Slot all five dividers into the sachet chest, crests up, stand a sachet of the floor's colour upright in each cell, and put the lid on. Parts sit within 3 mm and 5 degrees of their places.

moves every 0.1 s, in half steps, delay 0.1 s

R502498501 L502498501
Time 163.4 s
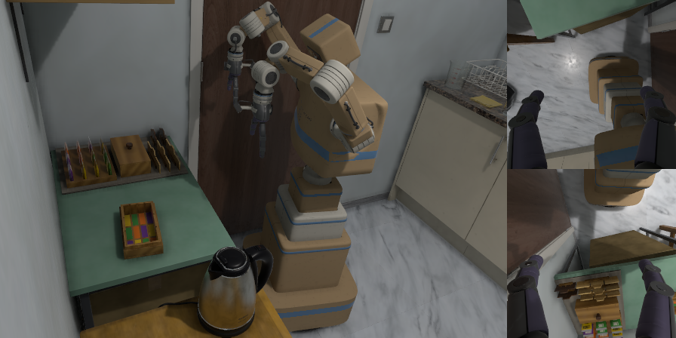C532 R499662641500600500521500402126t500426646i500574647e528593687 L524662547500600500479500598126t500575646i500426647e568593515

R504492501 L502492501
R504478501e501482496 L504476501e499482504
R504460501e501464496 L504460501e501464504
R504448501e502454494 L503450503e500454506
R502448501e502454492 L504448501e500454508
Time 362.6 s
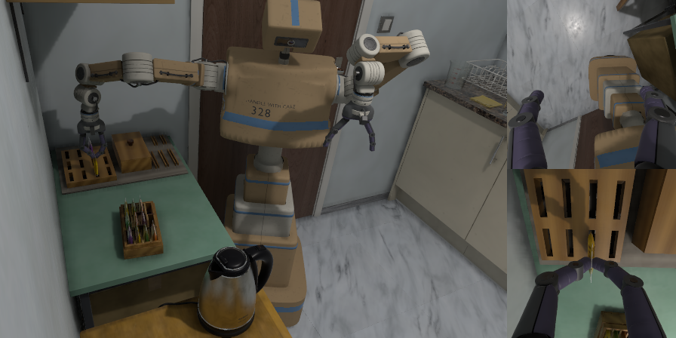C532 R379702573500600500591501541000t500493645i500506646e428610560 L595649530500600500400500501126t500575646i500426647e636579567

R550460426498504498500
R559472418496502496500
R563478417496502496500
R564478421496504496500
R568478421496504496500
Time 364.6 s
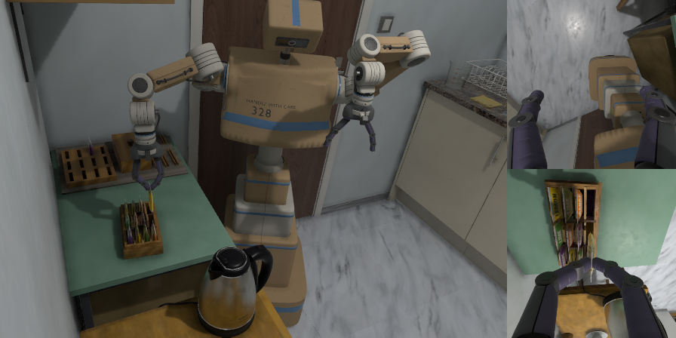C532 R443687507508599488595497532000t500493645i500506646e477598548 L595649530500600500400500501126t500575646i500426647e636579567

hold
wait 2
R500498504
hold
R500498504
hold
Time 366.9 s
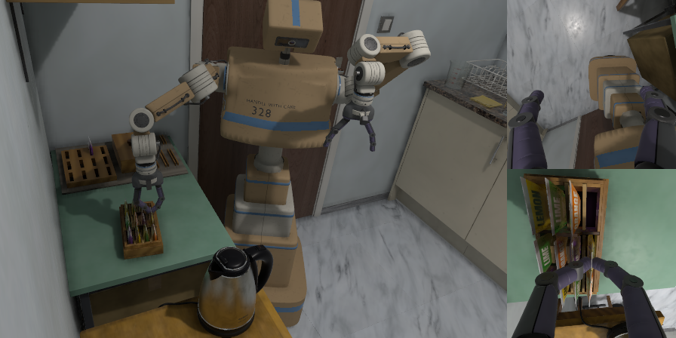C532 R443710506505600501595495532000t500493645i500506646e474615541 L595649530500600500400500501126t500575646i500426647e636579567

R502502502
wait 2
Rt500516492i500475486
R502500502t500506497i500491496
R502498502t500499500i500501500
R500494502t500497500i500503500
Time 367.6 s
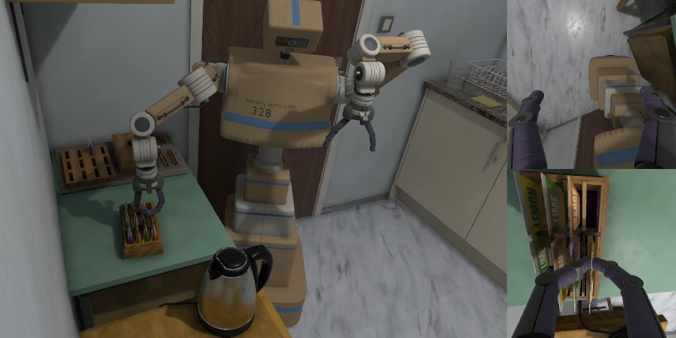C532 R443711505504600501595496532000t500492645i500507646e474615541 L595649530500600500400500501126t500575646i500426647e636579567

R500484502t500496500i500504500
R500474504
R502464504i500503500
R498460506t500499500
R472472524t500499500
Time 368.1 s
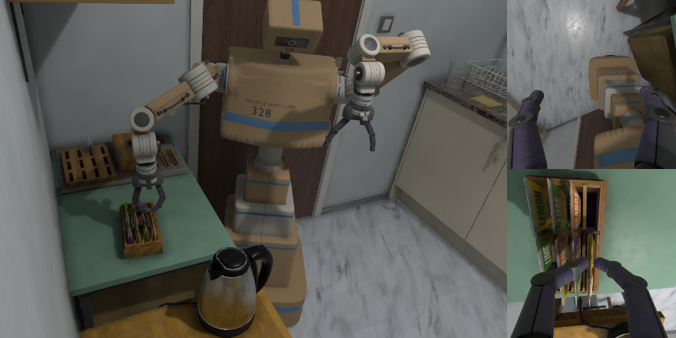C532 R443706506504600501595496532007t500488645i500512646e474611542 L595649530500600500400500501126t500575646i500426647e636579567

R444488546500498500500i500501500
R425496560500496500500
R418498570t500499500
R418498574500498500500
R418498578500496502500
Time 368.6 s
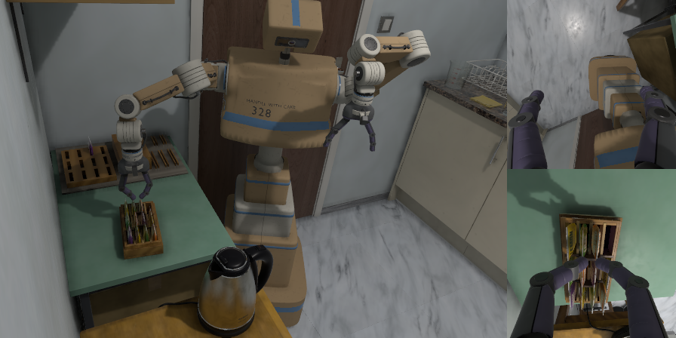C532 R426704519504600501594496533009t500487645i500513646e465610543 L595649530500600500400500501126t500575646i500426647e636579567

R420498578
R424498578502498502500
R425498580500496502500
R427498585
R429498587500498502500
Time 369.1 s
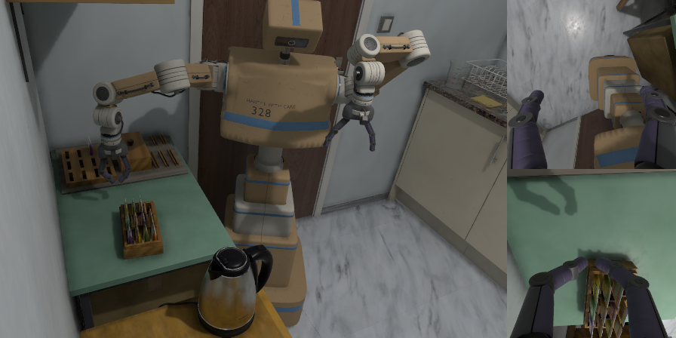C532 R405704540503600500593497537010t500486645i500513646e450612546 L595649530500600500400500501126t500575646i500426647e636579567

R431498589500498502500
R435498587500496502500
R435496589
R437496593502496502500
R440498596
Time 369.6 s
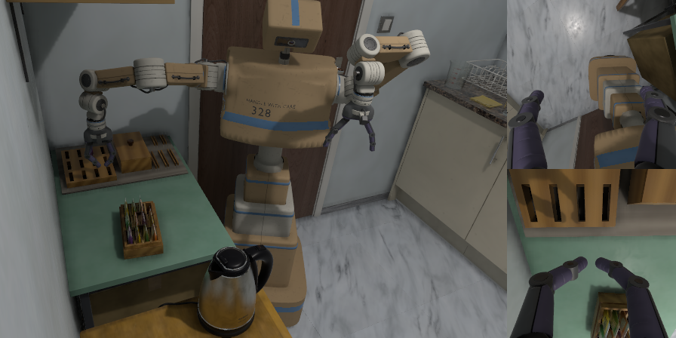C532 R386704563502600500592498539010t500486645i500513646e431614555 L595649530500600500400500501126t500575646i500426647e636579567

R442498594500498502500e437494557
R444496596500498502500e436486569
R448496596500496502500
R450498598
R452498599500498502500
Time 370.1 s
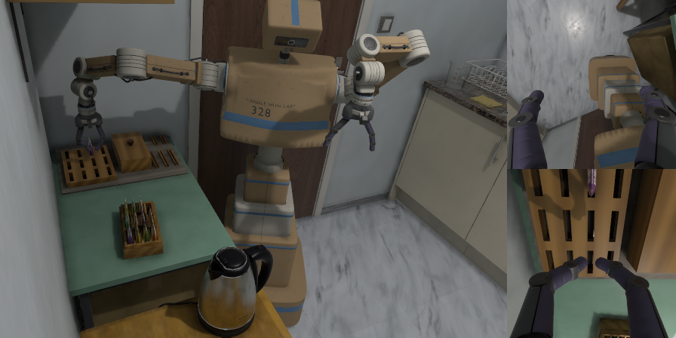C532 R370704589502600500591498542010t500486645i500513646e415614573 L595649530500600500400500501126t500575646i500426647e636579567

R454496599500498502500
R466496582500498504500
R477498560
R490496529500498502500
R497496510
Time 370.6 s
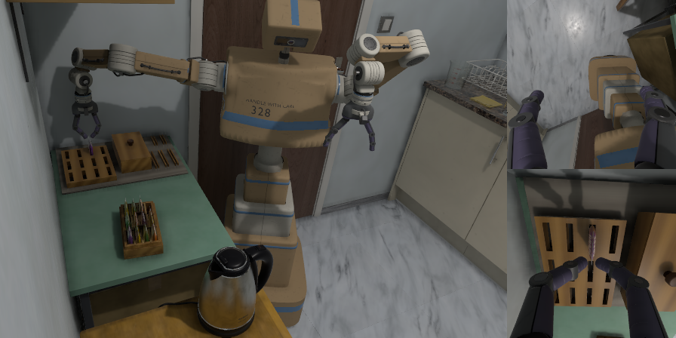C532 R361705609501600500590499543010t500486645i500513646e406617588 L595649530500600500400500501126t500575646i500426647e636579567

hold
hold
hold
hold
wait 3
R504510502t500504500i500495500
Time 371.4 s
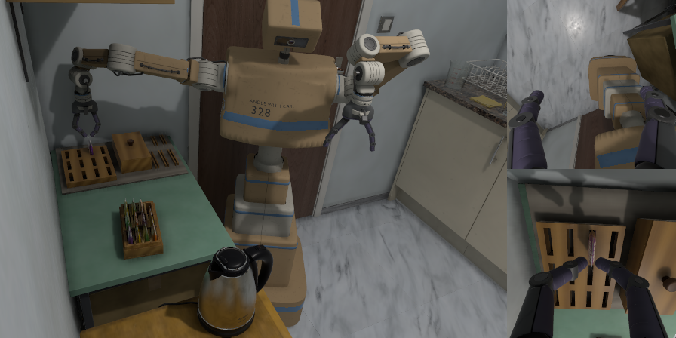C532 R360705609500600500590500544010t500486645i500513646e406617588 L595649530500600500400500501126t500575646i500426647e636579567

R504526502498502502500
R504530502
R504524502t500504501i500495500
R502512502i500495500
R502502502t500499500i500499500
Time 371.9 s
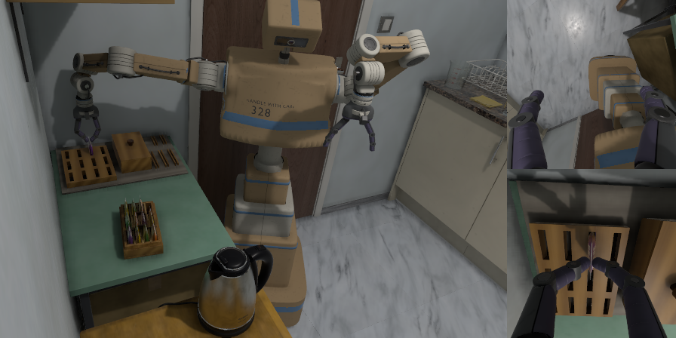C532 R361711610500600499590500543001t500491646i500508647e406620588 L595649530500600500400500501126t500575646i500426647e636579567

Rt500508495i500487493
Rt500517490i500475485
Rt500523487i500468479
Ri500470480
hold
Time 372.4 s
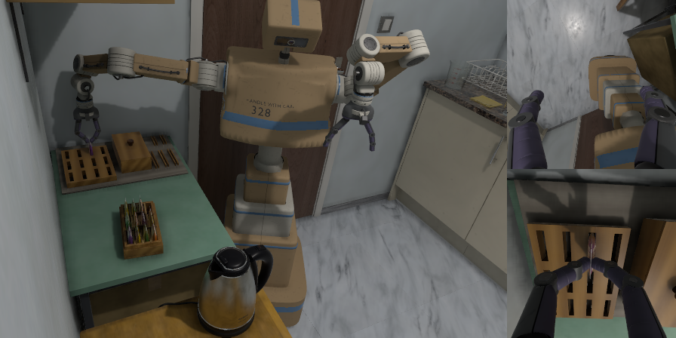C532 R361711610500600499590500543000t500492645i500506646e406620588 L595649530500600500400500501126t500575646i500426647e636579567

hold
R502490502
R502478500
R502456500
R504438494e512456499
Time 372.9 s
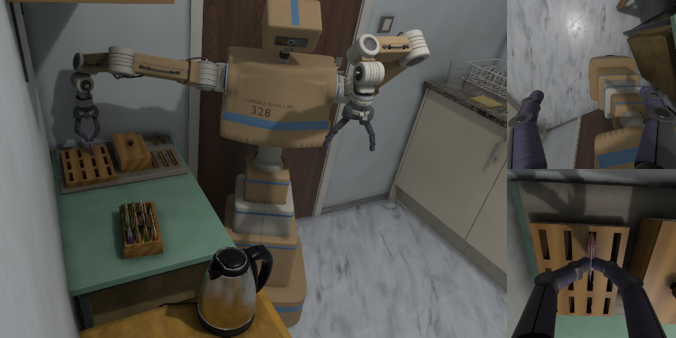C532 R361707609500600500590501543000t500492645i500506646e406618588 L595649530500600500400500501126t500575646i500426647e636579567

R513440463500502498500e523446482
R524450430498502498500
R533466408498502498500
R538482403498504498500
R542486401496504496500
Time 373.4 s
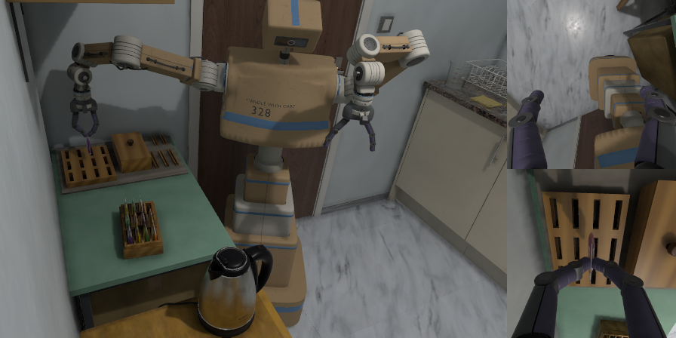C532 R367696591500600498591500541000t500493645i500506646e415607576 L595649530500600500400500501126t500575646i500426647e635579567

R546486405
R553486406496502498500
R557486406496504498500
R561486411496504496500
R565486413496502496500
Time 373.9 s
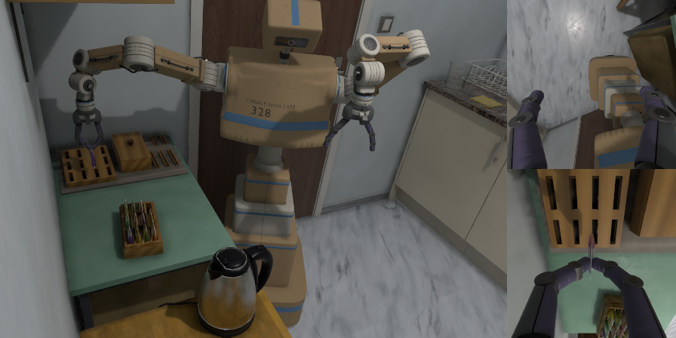C532 R381694565503600496592499538000t500493645i500506646e429602563 L595649530500600500400500501126t500575646i500426647e636579567

R569486419496502498500
R574484422496504498500
R578484428496504498500
R580484430496502498500
R586484432496502496500
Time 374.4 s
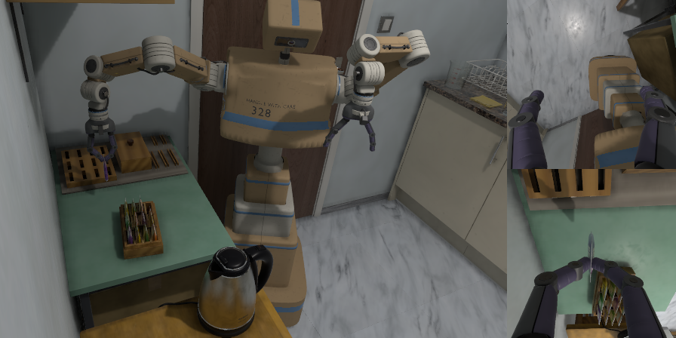C532 R400691544504600493593499536000t500493645i500506646e447598554 L595649530500600500400500501126t500575646i500426647e635579567

R589486437496504496500
R593486443496504498500
R596486447496502498500
R596486453496502498500e570484499
R596488457496504496500e570484503
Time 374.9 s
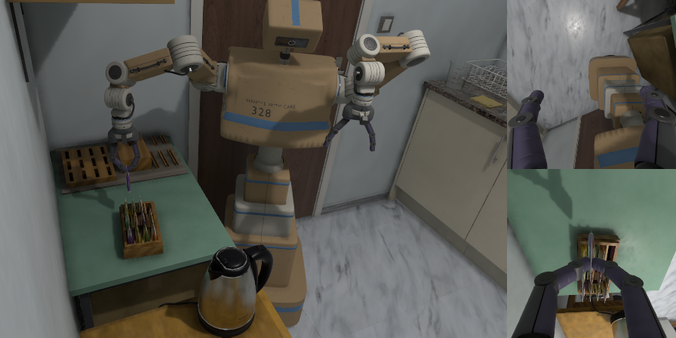C532 R425688528506599490594498533000t500493645i500506646e468594550 L595649530500600500400500501126t500575646i500426647e635579567

R579490470
R560494481496502498500
R531496492
R510496499
hold
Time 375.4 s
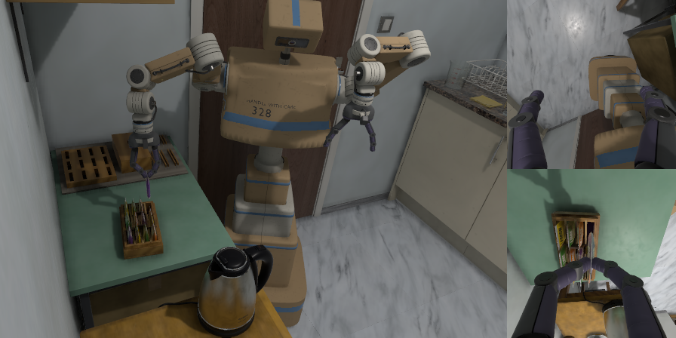C532 R437687523507599487595497531000t500493645i500506646e478593551 L595649530500600500400500501126t500575646i500426647e635579567

hold
hold
hold
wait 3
R500518502
R500540502500498502500
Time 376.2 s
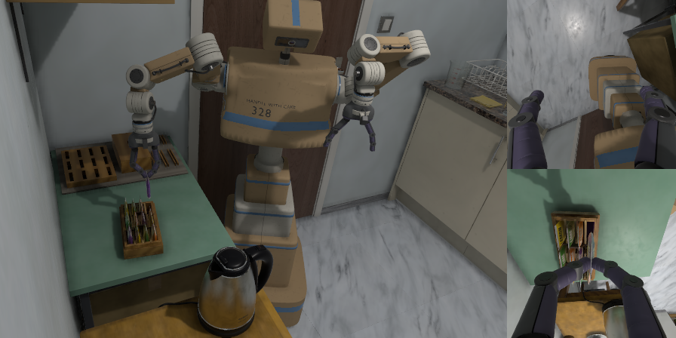C532 R437688523507599487595497532000t500493645i500506646e477594551 L595649530500600500400500501126t500575646i500426647e635579567

R500548502
R502544502
R502538504
R500528504
R500520504502500502500
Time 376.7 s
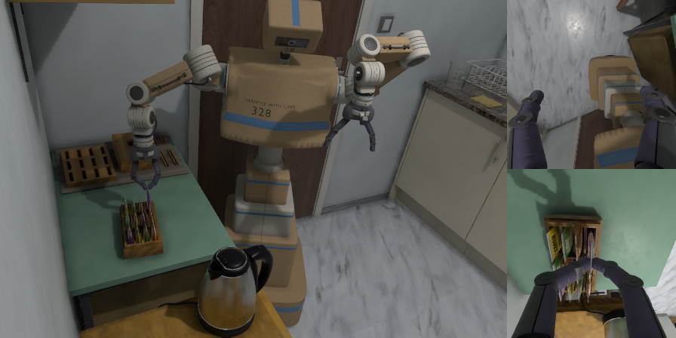C532 R437700523507599488595498532000t500493645i500506646e476601546 L595649530500600500400500501126t500575646i500426647e636579567

R500516504504500502500
R502516500508500503500
R504520494510500505500
R505526490514500505500
R505530490514502505500
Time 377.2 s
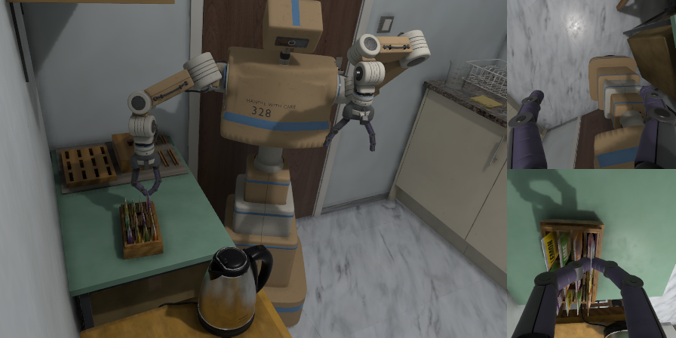C532 R437706522504600496595498532000t500493645i500506646e477606544 L595649530500600500400500501126t500575646i500426647e636579567

R505528492510502503500
R502524496504500502500
R502514502
hold
R502500502500500500500
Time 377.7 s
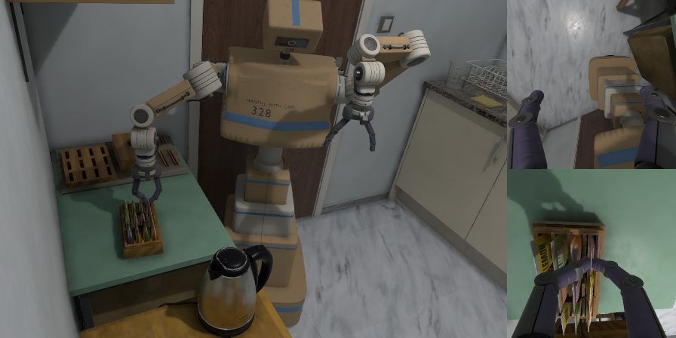C532 R438711521502600500595498532000t500493645i500506646e477611542 L595649530500600500400500501126t500575646i500426647e636579567

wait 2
Rt500516491i500477487
Rt500506498i500492497
R500498502t500499500i500501500
R500494502t500497500i500503500
R502486502t500497500i500503500
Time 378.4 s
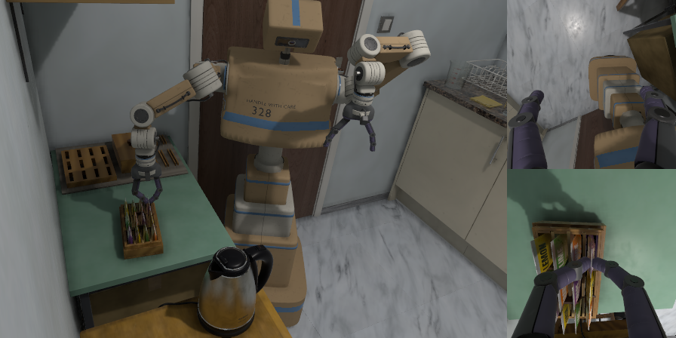C532 R438711521502600501595498532001t500490645i500508646e477611542 L595649530500600500400500501126t500575646i500426647e635579567

R502476504
R502462504i500502500
R500458502t500499500i500503500
R500472502t500498500
Rt500498501
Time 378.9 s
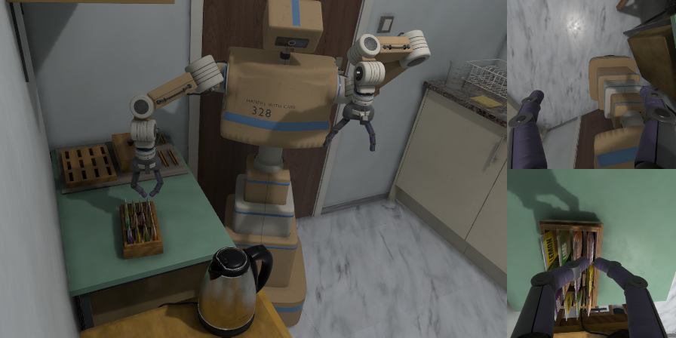C532 R438704521502600500595498532007t500488645i500512646e478606544 L595649530500600500400500501126t500575646i500426647e635579567

hold
hold
R483498515t500487500i500513500
R462496527498498500500t500486500i500515501
R438498543
R425498556498498500500
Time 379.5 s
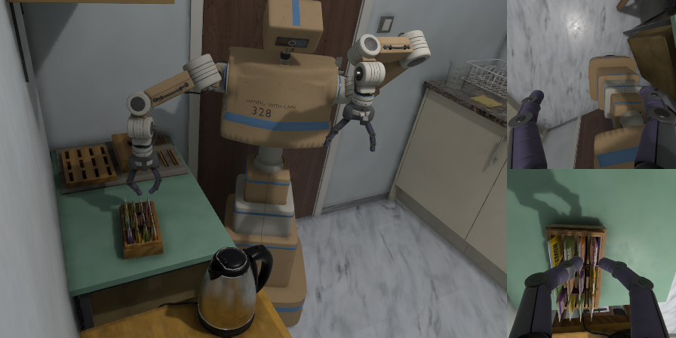C532 R433704524502600500595498532031t500475646i500523647e473606544 L595649530500600500400500501126t500575646i500426647e636579567

R420498568496498500500i500502500
R424498572496496500500e431498509
R430498577498496500500
R434496579498498500500
R439498585496498500500
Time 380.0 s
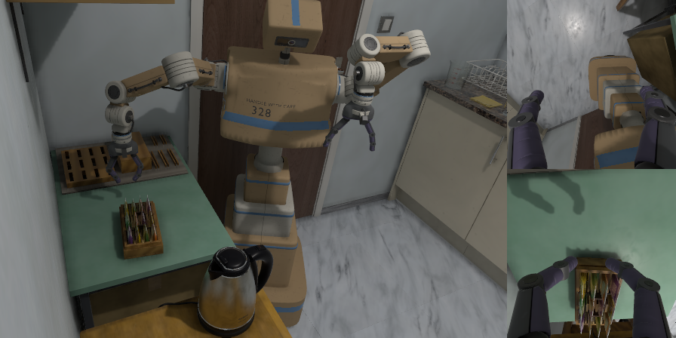C532 R412704543503600497594498535037t500473646i500527647e455606547 L595649530500600500400500501126t500575646i500426647e636579567

R447498588496498500500
R455496591496498500500
R460496597498496500500
R468498598498496500500
R474498600496498500500
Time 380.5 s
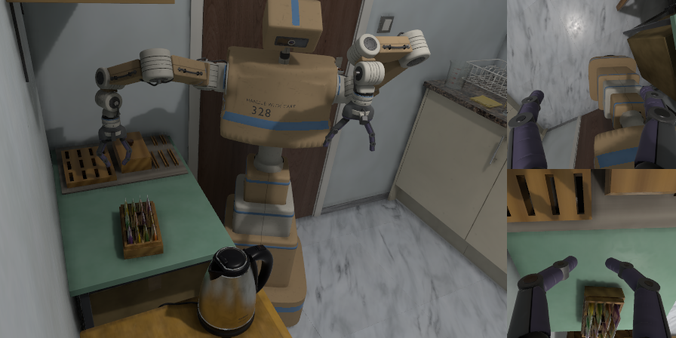C532 R399704566504600494593498538037t500473646i500527647e437607554 L595649530500600500400500501126t500575646i500426647e636579567

R482496603496498500500
R490496604498496500500
R500498604498496500500
R506498607496498500500e447490562
R514498603496498500500e450484572
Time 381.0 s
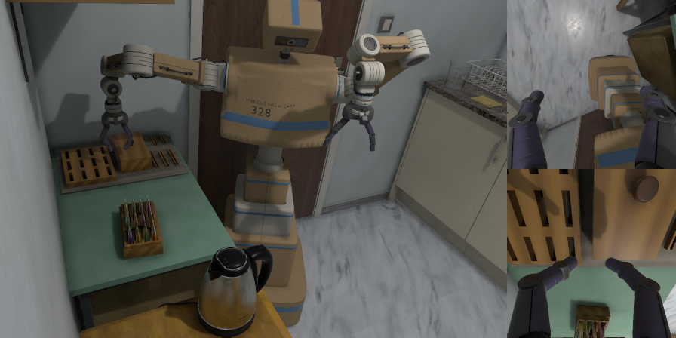C532 R395704594505599490592500540037t500473646i500527647e421607568 L595649530500600500400500501126t500575646i500426647e636579567

R520500598496496498500e455498567
R520500578e466508548
R518498556500498500500e479502536
R510498529e492494519
R505498510500500500500e498498506
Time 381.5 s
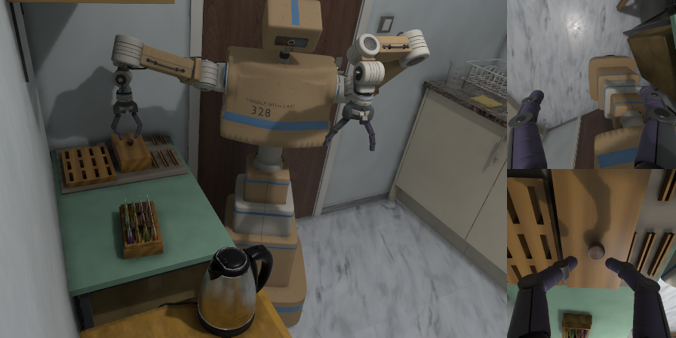C532 R400705614506599487591500542037t500473646i500527647e413607581 L595649530500600500400500501126t500575646i500426647e635579567

hold
hold
R502512502t500505500i500494500
R502526500
R502530500t500505500
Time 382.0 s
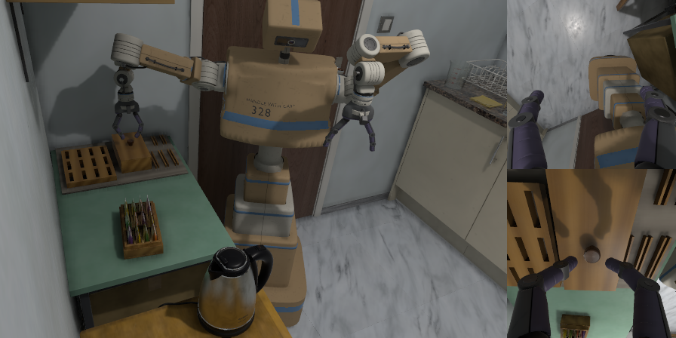C532 R400707614506599487591500542033t500475646i500524647e412608582 L595649530500600500400500501126t500575646i500426647e635579567

R502528500t500505500i500494500
Rt500505500i500494500
R502502502t500505500i500499500
R502498502t500504499i500493498
Rt500512495i500479492
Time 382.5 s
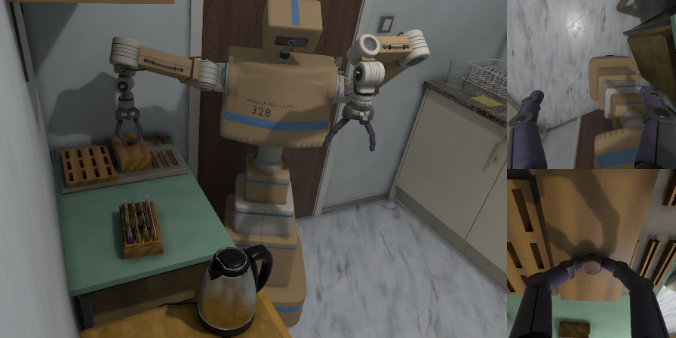C532 R400712614506599487591500542023t500481647i500520647e411610583 L595649530500600500400500501126t500575646i500426647e636579567

Rt500520490i500468484
Rt500523488i500465481
Rt500524489i500465481
R502494502
R502488502t500522490
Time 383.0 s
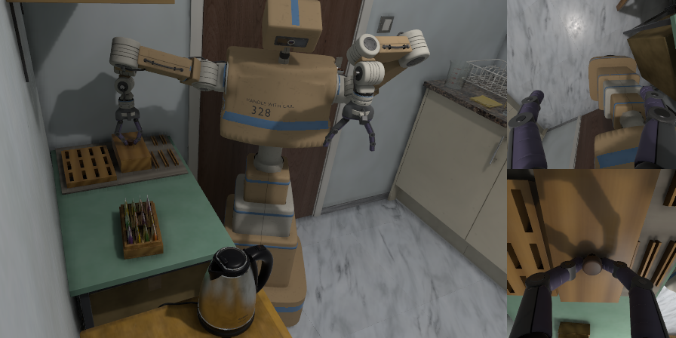C532 R400712614506599488591500542018t500483645i500518646e410610583 L595649530500600500400500501126t500575646i500426647e636579567

R502476500
R498456494
R495440482
R484444451500502500500
R474460418
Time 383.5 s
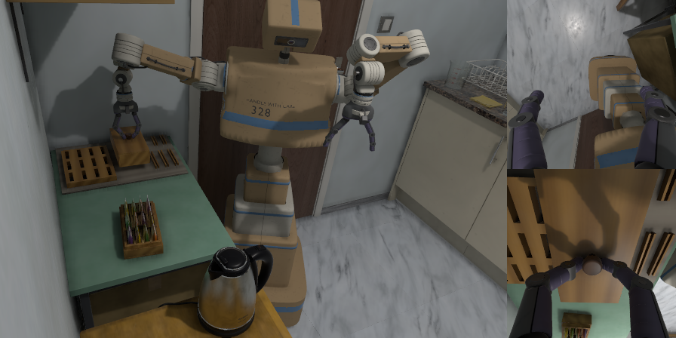C532 R398702609506599488591500542018t500483645i500518646e416604577 L595649530500600500400500501126t500575646i500426647e636579567

R474470400500504500500
R480474396
R486472393498504500500
R494472393
R502474392
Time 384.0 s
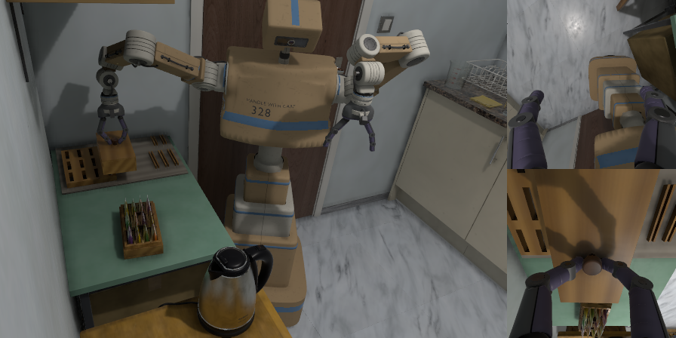C532 R393695580506599488592499539018t500483645i500518646e429599565 L595649530500600500400500501126t500575646i500426647e636579567

R510474394498502502500
R518474393498504502500
R526474396498504500500
R532476396
R538480401500502500500
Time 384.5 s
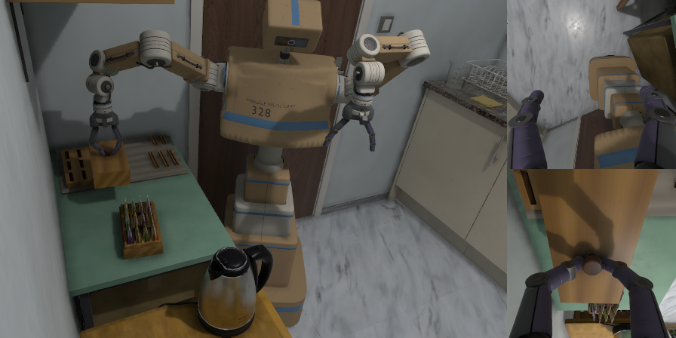C532 R398690551505599487593500537018t500483645i500518646e443595557 L595649530500600500400500501126t500575646i500426647e636579567

R546488403500504500500
R554492402e546498482
R560494406498502500500
R563494411498502500500
R569496413498504500500
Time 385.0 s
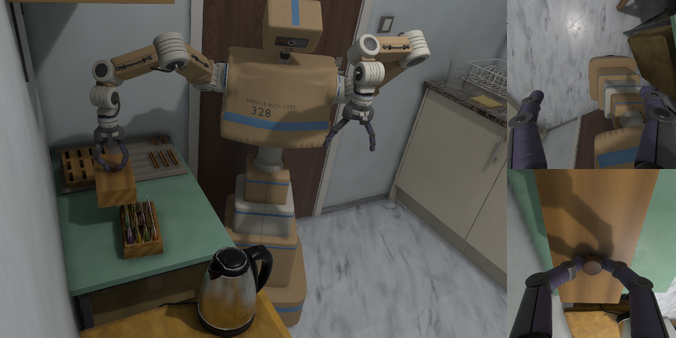C532 R412689525505599488594499534018t500483645i500518646e455595552 L595649530500600500400500501126t500575646i500426647e636579567

R573496419
R578496424498502500500
R580496432498502500500
R568494445
R551494462
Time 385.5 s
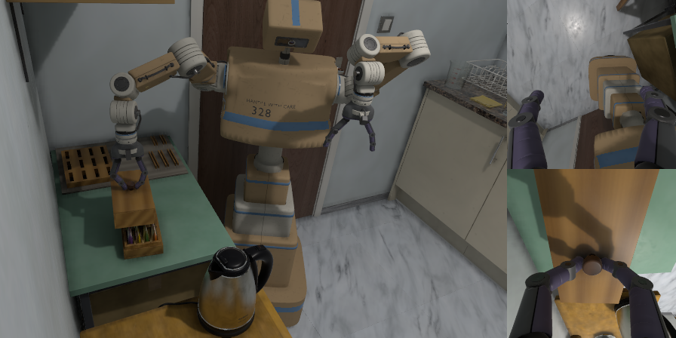C532 R431689505505599487595500532018t500483645i500518646e467597549 L595649530500600500400500501126t500575646i500426647e635579567

R527496482
R508496499500502500500
hold
hold
R494506504498498496500
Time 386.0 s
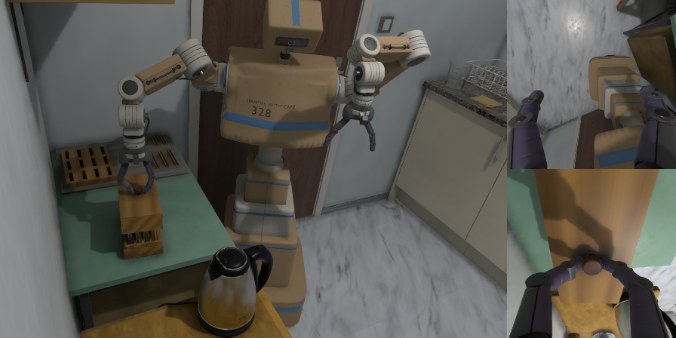C532 R434689503504599487595500531018t500483645i500518646e469597548 L595649530500600500400500501126t500575646i500426647e636579567

R490518505498498494500
R492530505500500494500
R496538504500500494500
R498536502498500496500
R498530504498500498500e493532487
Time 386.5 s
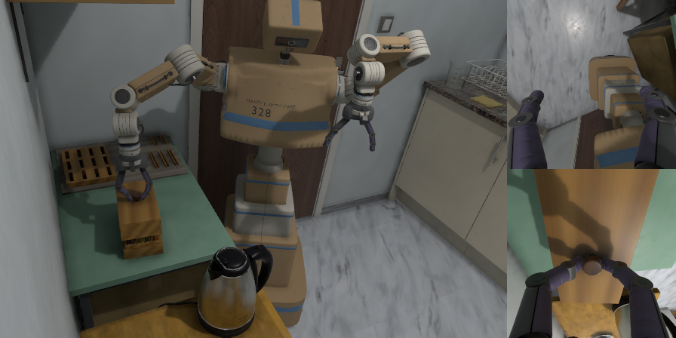C532 R432697503510599487595495532018t500483645i500518646e463603546 L595649530500600500400500501126t500575646i500426647e636579567

R502514504e499524490
hold
R502496502
hold
hold
